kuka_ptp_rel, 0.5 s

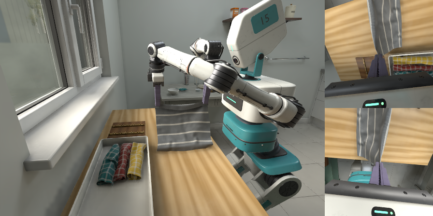R joints 139 7 -93 98 -42 99 87, 279 -11 215, 0 -19 -98, 2 -98 19, 2. L joints 118 7 -93 55 -60 97 -127, 520 -7 214, 0 -20 -98, -2 98 -20, 2. Torso joints 211. Base. Camera 561 803 485, -7 -94 -34, -100 8 -1

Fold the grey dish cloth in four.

R: PTP_REL {A1 -4.09, A2 10.09, A3 -7.37, A4 19.30, A5 -7.57, A6 -6.31, A7 2.78}
R: GRIP(0.0)
L: PTP_REL {A1 -8.33, A2 -6.68, A3 -0.73, A4 0.66, A5 -3.38, A6 -12.27, A7 4.05}
L: GRIP(0.0)
SET_torso({t1 0.8})
